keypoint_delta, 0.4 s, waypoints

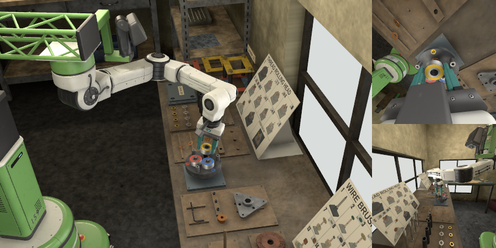R 26 1034 1288, -16 98 7, 91 18 -38, 47. Base. Camera 1962, -3 58 81, 100 5 0

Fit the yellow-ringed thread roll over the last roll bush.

R499502500510503497492499504 B500500500
